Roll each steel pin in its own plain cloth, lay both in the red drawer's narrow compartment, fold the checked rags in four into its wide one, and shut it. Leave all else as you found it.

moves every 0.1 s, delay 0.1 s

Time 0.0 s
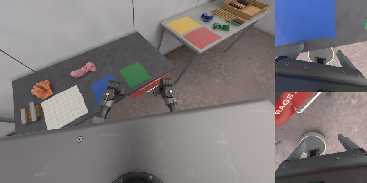C564 R548692334500600500599500515110e562642258 L459692329500600500599500515110e439640253 E492564

hold
E510497
E534489
E568479
E599469
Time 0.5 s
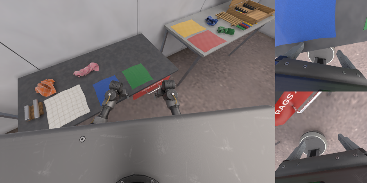C562 R559692328500600500600500503110e565643250 L469692332500600500600500503110e442640259 E498562

E620462
E623461
E608466
E577476
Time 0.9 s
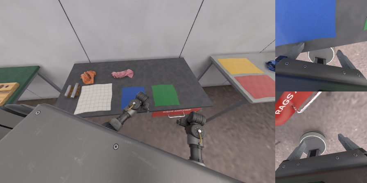C553 R596695285500600500589500455110e564646215 L520695332500600500590500455110e461643281 E526553

hold
hold
hold
hold
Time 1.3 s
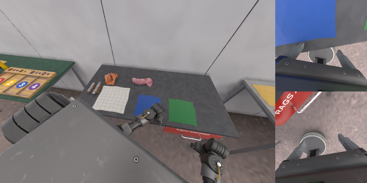C550 R603696270500600500582500443110e561646205 L534696327500600500582500443110e468644286 E535550

hold
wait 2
R500492500 L496483501
R500491500 L493469501
L494473501
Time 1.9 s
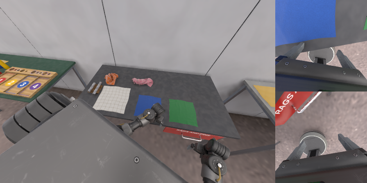C550 R603694269500600500582500443110e561646204 L533692327500600500582500443110e468644285 E535550

hold
L499498500
hold
hold
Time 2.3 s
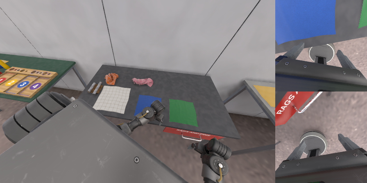C550 R603694270500600500582500443110e561646204 L532687327500600500582500443110e468644285 E535550

B500500502
B500500510
B500500521
B500500532
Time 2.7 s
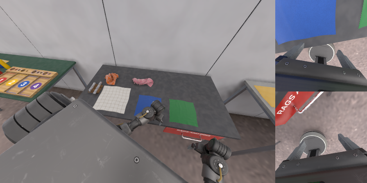C550 R603694270500600500582500443110e561646205 L532687328500600500582500443110e467644286 E535550

R499499501 L499501501 B500500541
B500500551
R499500501 L499500500 B500500559
L499499500 B500500567
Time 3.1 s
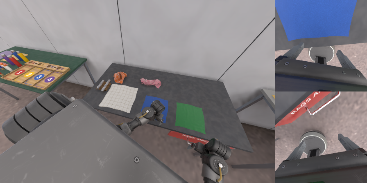C550 R603693270500600500582500443110e562646206 L532687328500600500582500443110e466644285 E535550

B500500572
L499500500 B500500577
B500500580
L499500500 B500500582
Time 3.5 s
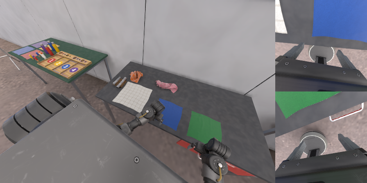C550 R603694270500600500582500443110e562646207 L532687328500600500582500443110e465644285 E535550

R500499500 B500500582
B500500580
B500500577
B500500574
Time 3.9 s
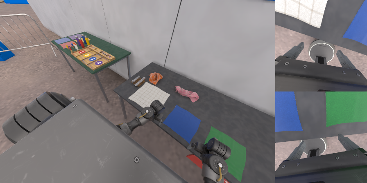C550 R603693270500600500582500443110e562646207 L532687328500600500582500443110e466644285 E535550

B500500567
B500500560
B500500551
L501500499 B500500542
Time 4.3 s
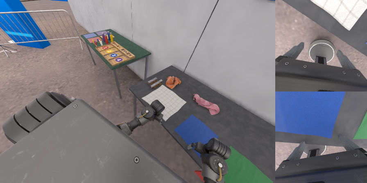C550 R603693270500600500582500443110e562646206 L532687328500600500582500443110e466644285 E535550

R500500499 B500500532
B500500522
L501500500 B500500511
R501500499 B505500503
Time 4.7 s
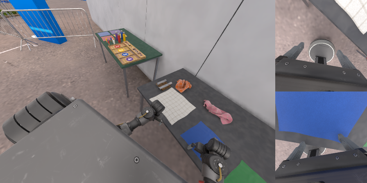C550 R603693270500600500582500443110e562646204 L532687328500600500582500443110e467644285 E535550

B517500499
B531500499
L503502503 B544500500
B554500500
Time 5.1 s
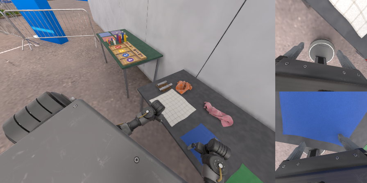C550 R603693270500600500582500442110e564647208 L533687328501600501582500443110e470644289 E535550

B559500500
B560500500
B557500500
B549500500
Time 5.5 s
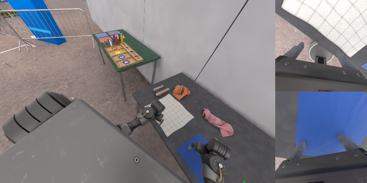C550 R603694269500600500582500443110e563646206 L532687327500600500582500443110e469644287 E535550

B538500500
B523500500
B509500498
B501500491
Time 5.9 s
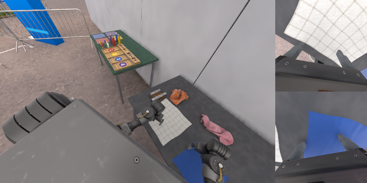C550 R602694269500600499582500443110e560646203 L532688327500600500582500443110e467644284 E535550

B499500479
R500500498 B499500465
B500500452
L502501501 B500500440
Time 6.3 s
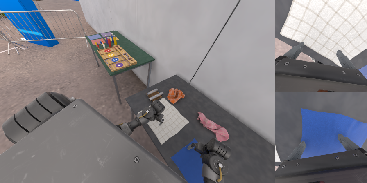C550 R603693269500600500582500442110e561646203 L532687328500600500582500443110e469644286 E535550

R501500499 B500500432
R500499498 L501499498 B500500427
B500500424
B500500423
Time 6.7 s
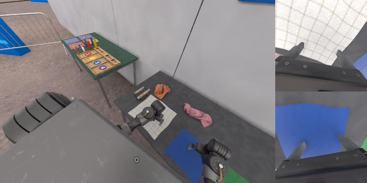C550 R603693269500600500582500442110e561646203 L533687328500600500582500443110e470644287 E535550

B500500424
B500500428
B500500435
B500500444
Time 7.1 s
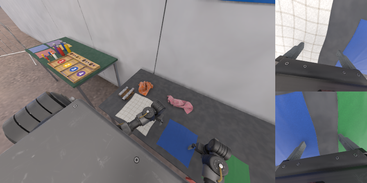C550 R603693269500600500582500442110e561646203 L533687327500600500582500443110e469644286 E535550

L499500500 B500500456
R499500501 B500500468
L498500501 B500500482
R499500501
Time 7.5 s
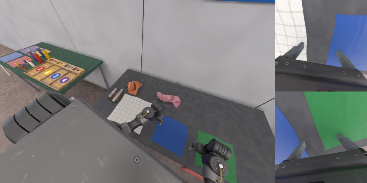C550 R603694269500600500582500443110e561646204 L532687327500600500582500443110e468644286 E535550

hold
hold
hold
hold
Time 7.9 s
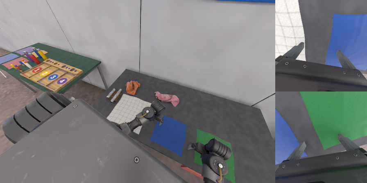C550 R603693269500600500582500443110e561646204 L532687327500600500582500443110e468644285 E535550

E499500
E484507
E457518
E429531
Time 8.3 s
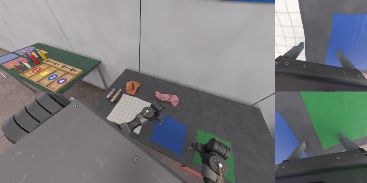C551 R602693273500600500584500445110e562646206 L529687329500600500584500445110e466644285 E533551

E415537
E425533
E452521
hold
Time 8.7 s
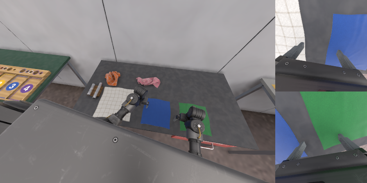C559 R583691305500600500597500474110e567644230 L497684335500600500597500474110e451641274 E515559

hold
hold
hold
hold
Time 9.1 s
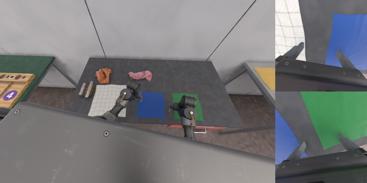C560 R580690310500600500598500479110e567643233 L492684335500600500598500479110e449641272 E512560

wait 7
Re493500501
Re488500502
Re485500504
Re486500505
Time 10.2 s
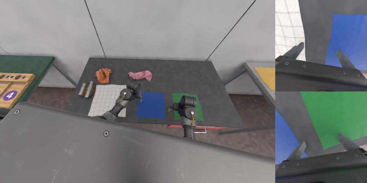C560 R580690310500600500598500479110e563643234 L492684335500600500598500479110e449641272 E512560

Re486499507
Re487498508
Re487498510
Re488498511
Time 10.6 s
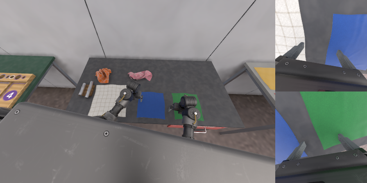C560 R580691310500600500598500479110e558643237 L492684335500600500598500479110e449641272 E512560

Re488498513
Re489497513
hold
hold
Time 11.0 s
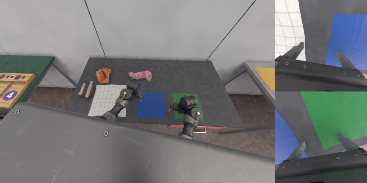C560 R580690310500600500598500479110e554642241 L492684335500600500598500479110e449641272 E512560

hold
hold
R500496500e499496501 L500496500e500496500
R500488500e499488501 L500488500e500488500
R500480500e499480500 L500480500e500480500
